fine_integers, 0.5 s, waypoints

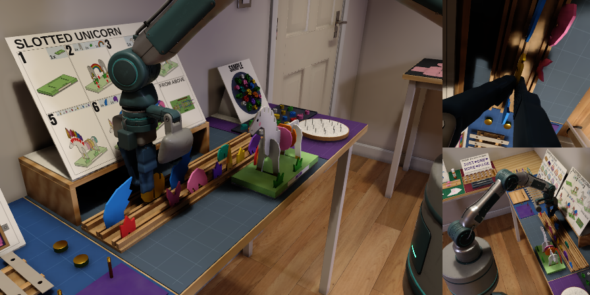R 694 122 71, 1 0 -100, -98 18 -1, 3. Base. Camera 245 666 471, 40 -82 -41, -90 -45 0
69398,12244,7071,-20094,24091,-58,322,0,0,0

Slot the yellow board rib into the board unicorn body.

67696,6887,11959,-14715,27730,5,0,12,-5,-4
